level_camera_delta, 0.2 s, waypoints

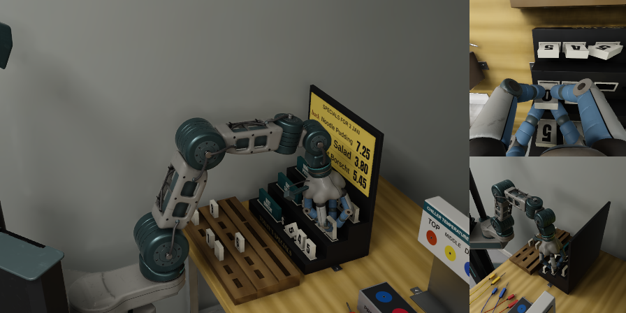R 253 978 1386, 23 97 2, 34 -11 93, 19, tips 0 -19 156, 19 0 157, 0 19 156, -19 0 156. Base. Camera 1101, 0 49 87, 100 0 0

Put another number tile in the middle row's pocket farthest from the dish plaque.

R500506500500500500486t500505498i489500494m501491496r508500496 B500500500
